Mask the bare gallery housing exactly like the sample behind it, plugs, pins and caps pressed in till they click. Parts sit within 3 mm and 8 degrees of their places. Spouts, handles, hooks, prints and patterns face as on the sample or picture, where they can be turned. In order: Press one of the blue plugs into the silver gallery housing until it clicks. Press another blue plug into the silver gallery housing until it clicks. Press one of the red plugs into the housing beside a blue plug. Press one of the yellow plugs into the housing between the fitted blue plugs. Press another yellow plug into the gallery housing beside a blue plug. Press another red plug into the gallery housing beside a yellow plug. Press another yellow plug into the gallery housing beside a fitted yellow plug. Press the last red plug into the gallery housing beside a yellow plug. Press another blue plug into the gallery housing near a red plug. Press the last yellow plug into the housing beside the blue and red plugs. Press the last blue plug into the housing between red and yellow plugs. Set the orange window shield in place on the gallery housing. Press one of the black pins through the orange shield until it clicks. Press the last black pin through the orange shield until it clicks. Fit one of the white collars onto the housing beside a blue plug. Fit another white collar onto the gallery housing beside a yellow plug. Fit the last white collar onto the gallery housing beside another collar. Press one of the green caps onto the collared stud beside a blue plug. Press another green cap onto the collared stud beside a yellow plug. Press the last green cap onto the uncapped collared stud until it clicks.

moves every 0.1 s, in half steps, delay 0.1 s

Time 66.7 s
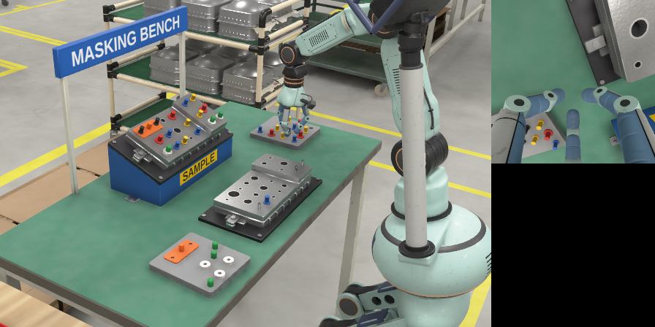C528 R540711707500600500400500493026t500479647i518511647m482510646e593607652

R526510599501516499500
R524520597501514499500
R522530595501512501500
R517544573501510501500
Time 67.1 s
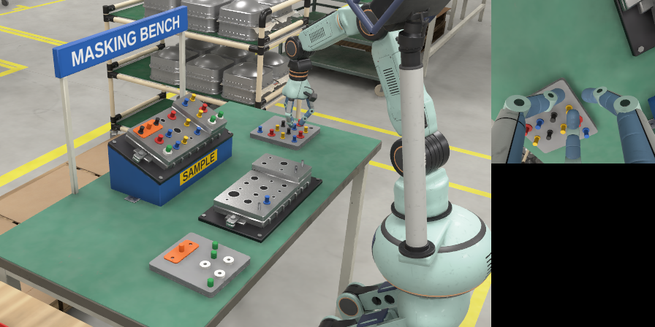C528 R545714726500600499400500503026t500479647i518511647m482510646e589611661

R513554552501508499500
R506546528501506499500
R501534510503504500500
R501518501
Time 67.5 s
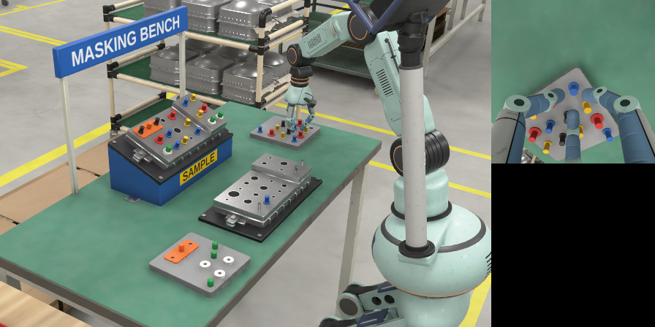C528 R547724736500600500400500509026t500479647i518511647m482510646e586617671

hold
R500500500500500500500
hold
R499502499
R497514500
R499526501t500505500i496497500m504498500
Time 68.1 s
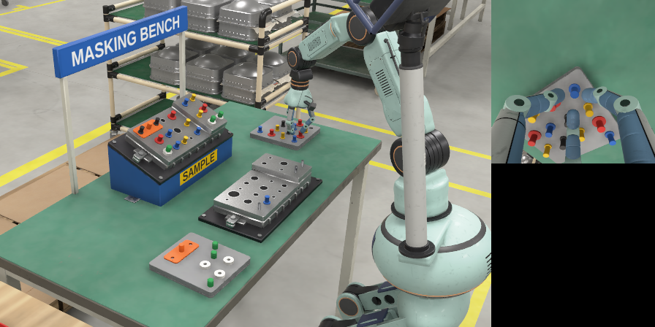C528 R548726736500600500400500509026t500479647i518511647m482510646e585618673

R499534501
R500532500t500505500i495497500
R499520499t500505500i495497500m504498500
Rt500505500i495497500m504498500
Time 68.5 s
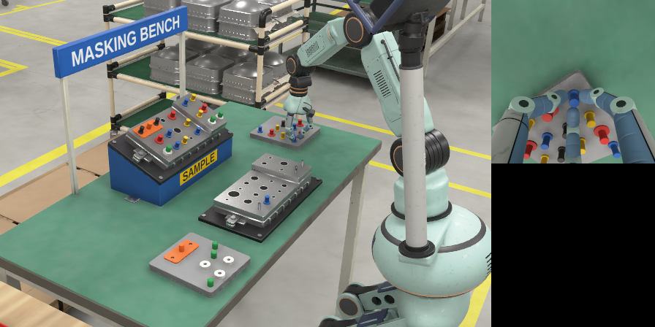C528 R547733736500600500400500509016t500485647i514508647m486508646e583620675

Rt500505500i495497500m504498500
Rt500505500i495497500m504498500
Rt500502499i496498498m503498499
Rt500505497i492496495m507496496
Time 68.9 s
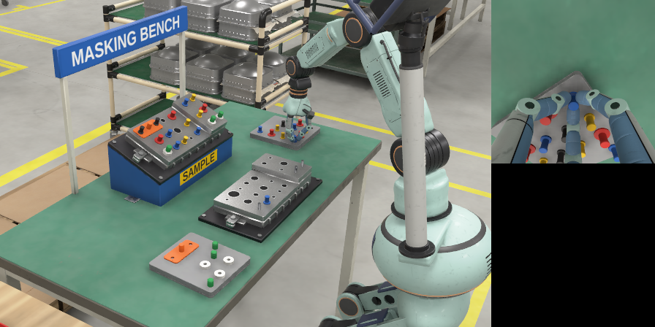C528 R547733736500600500400500509009t500489648i511506648m488507647e583620675

R501488501t500508495i488493492m511493493
R500472500
R500448494m510494494
R499432487i489495494
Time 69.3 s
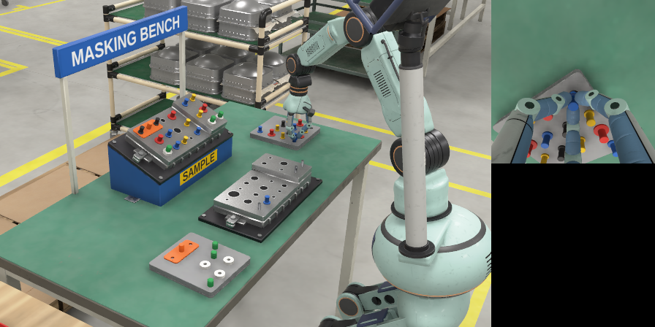C528 R547730736500600500400500509007t500489646i510505647m489506646e584619674

R494422469500498500500
R491420449
R487434428500496500500
R486454412
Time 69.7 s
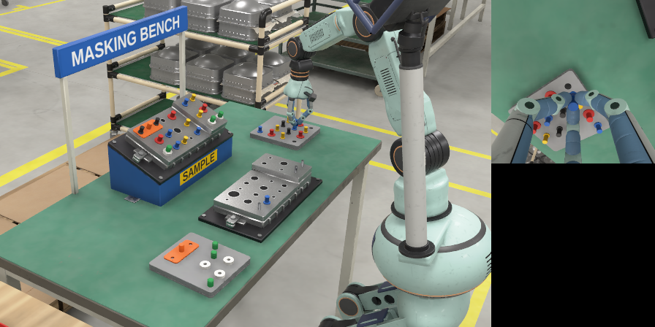C528 R546713729500600501400500508007t500489646i510505647m489506646e589612664

R484472402499496499500
R483486401
R481494400497496500500
R481500397
